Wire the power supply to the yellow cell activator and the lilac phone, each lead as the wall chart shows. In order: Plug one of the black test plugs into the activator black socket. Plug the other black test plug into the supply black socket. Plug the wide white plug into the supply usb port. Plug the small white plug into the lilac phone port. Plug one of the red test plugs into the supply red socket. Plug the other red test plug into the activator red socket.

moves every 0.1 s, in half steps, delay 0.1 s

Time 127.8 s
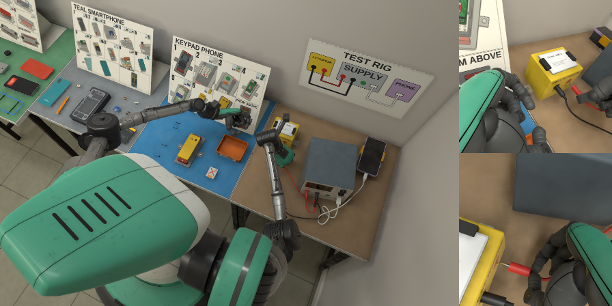C563 R546784396487589543581534452000t517536607i519551608m506545563r490542556l478542551e536737302 L510767409550565443433487427013t517473607i517433608m506457573r490460566l478461559e402707376

hold
R500498500497500501500
R500498500496500503500
R501498503
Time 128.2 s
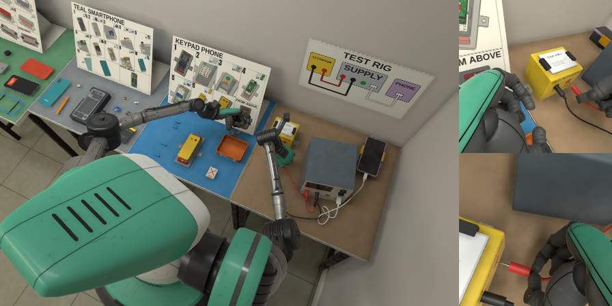C563 R546783396487590542580535451000t517536607i519551608m506545563r490542556l478542551e536737303 L510767409550565443433487427013t517473607i517433608m506457573r490460566l478461559e402707376

R502498505
R505498509
R505498512
hold
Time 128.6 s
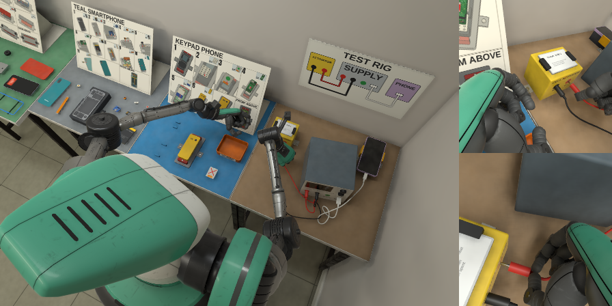C563 R547783397486590541580535451000t517536607i519551608m506545563r490542556l478542551e536736304 L510767409550565443433487427013t517473607i517433608m506457573r490460566l478461559e402707376

R502498505
hold
hold
R504498511501502498500
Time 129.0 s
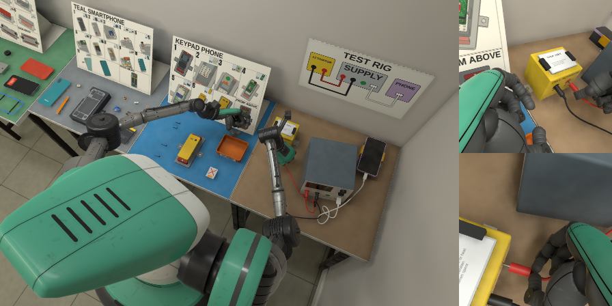C563 R547783398486590541580535451000t517536607i519551608m506545563r490542556l478542551e536735305 L510767409550565443433487427013t517473607i517433608m506457573r490460566l478461559e402707376

R508498520
R510498525
R511494528
R513496529
